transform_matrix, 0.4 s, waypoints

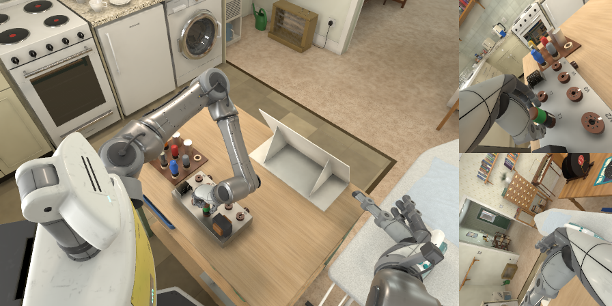R 617 -40 604, 5 99 -10, 89 -9 -44, 104, tips 9 -10 133, 25 112 135, 7 113 135, -11 113 131. L 306 310 102, -9 -7 -99, 65 -76 -1, 35, tips 14 -25 134, 26 -76 135, 7 -76 135, -11 -43 70. Camera 250 -283 1116, 15 63 -76, 98 -22 1
right matrix: 0.444 0.894 0.053 0.617 0.069 -0.093 0.993 -0.040 0.893 -0.437 -0.104 0.604; gripper: 0.104; thumb: 0.009 -0.010 0.133; index: 0.025 0.112 0.135; middle: 0.007 0.113 0.135; ring: -0.011 0.113 0.131
left matrix: 0.751 0.655 -0.088 0.306 0.651 -0.756 -0.069 0.310 -0.111 -0.006 -0.994 0.102; gripper: 0.035; thumb: 0.014 -0.025 0.134; index: 0.026 -0.076 0.135; middle: 0.007 -0.076 0.135; ring: -0.011 -0.043 0.070

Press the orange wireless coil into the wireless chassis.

right matrix: 0.444 0.894 0.053 0.617 0.070 -0.094 0.993 -0.040 0.893 -0.438 -0.104 0.604
left matrix: 0.751 0.655 -0.088 0.306 0.651 -0.756 -0.068 0.311 -0.111 -0.006 -0.994 0.111; thumb: 0.014 -0.024 0.134; middle: 0.007 -0.076 0.136; ring: -0.011 -0.043 0.071
